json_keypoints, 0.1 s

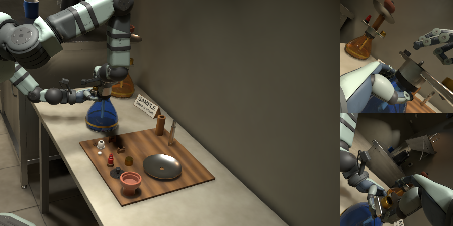R 436 -227 198, 33 26 -91, 69 59 42, 77, tips 6 -4 103, 20 86 105, 5 86 105, -9 34 56. L 475 -237 125, -2 -100 1, -100 2 -1, 46, tips 16 -4 104, 18 -61 105, 4 -65 105, -10 -72 102. Base. Camera -751 -937 834, 84 28 -46, 39 -91 15
{"right": {"points": [397.1, -258.0, 306.5, 402.8, -255.4, 177.1, 470.0, -198.1, 217.9], "thumb": [6.0, -4.3, 103.2], "index": [20.0, 85.5, 105.4], "middle": [5.0, 85.6, 104.8], "ring": [-8.5, 33.8, 55.5]}, "left": {"points": [476.9, -117.5, 124.1, 441.9, -236.9, 124.8, 508.0, -238.0, 125.3], "thumb": [16.1, -4.2, 104.4], "index": [17.5, -61.2, 105.4], "middle": [3.7, -64.6, 105.2], "ring": [-9.7, -72.0, 101.9]}, "base": [0.0, 0.0, 0.000]}

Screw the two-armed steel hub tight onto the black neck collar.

{"right": {"points": [395.9, -247.2, 306.6, 401.5, -243.2, 177.6, 468.1, -187.3, 217.8], "thumb": [17.3, -2.9, 104.3], "ring": [-8.5, 33.8, 55.1]}, "left": {"points": [477.2, -117.0, 119.5, 450.5, -236.7, 118.8, 501.5, -237.2, 118.8], "thumb": [14.3, -49.2, 91.4], "index": [16.9, -37.9, 97.6], "middle": [3.6, -52.9, 101.2], "ring": [-10.1, -65.4, 101.4]}, "base": [0.0, 0.3, 0.000]}
